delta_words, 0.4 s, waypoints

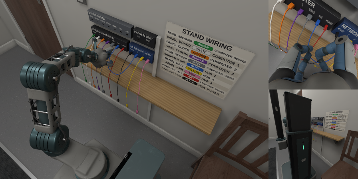R -162 768 819, 35 70 63, 70 25 -66, 17, tips 0 -13 157, 21 0 125, 0 22 158, -22 0 157. Base. Camera 1693, 0 80 61, 100 0 0

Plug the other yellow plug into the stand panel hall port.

R right 1 down 43 near 70 tipnear 16 ccw 26 tipright 29 open 1t500500500i500500500m500499501r500500500 B500500500
